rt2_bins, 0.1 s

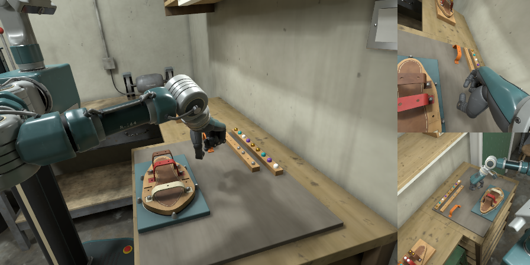R 564 -210 87, 0 0 -100, 42 91 0, 6, tips 18 31 107, 18 63 107, 6 43 74, -10 40 65, -21 39 59. Base. Camera 560 -780 415, -1 91 -41, 100 -2 -8

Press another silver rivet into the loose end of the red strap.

0 133 129 129 127 126 113 239 128 128 128 128 128 128 128 128 128 128 128 128 128 128 128 128 128 128
